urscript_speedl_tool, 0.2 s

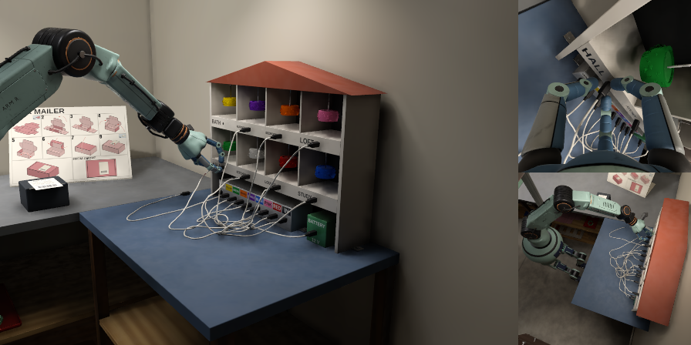R -130 327 1404, 63 66 41, 74 -38 -55, 24, tips 0 -19 146, 16 10 144, -18 13 146. Base. Camera 454, 0 24 97, 100 -1 0

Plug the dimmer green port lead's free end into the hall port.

speedl(in_tool([0.000, 0.000, 0.000, 0.00, 0.00, 0.00]), a=5)
rq_move(202)
set_thumb([0.000, 0.000, 0.000])
set_index([0.014, 0.008, 0.008])
set_middle([0.007, -0.006, 0.005])
set_base([0.000, 0.000, 0.00])
